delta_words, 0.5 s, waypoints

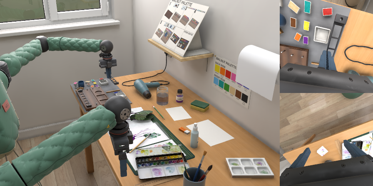R -80 666 848, 0 100 0, -24 0 97, 110. L -226 778 1917, 2 100 -3, 93 0 37, 3. Base. Camera 857, -1 43 90, 100 2 0

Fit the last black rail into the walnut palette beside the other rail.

R down 1 tipaway 0 L left 88 up 2 near 171 tipaway 1 ccw 1 tipleft 1 close 3 B500500500
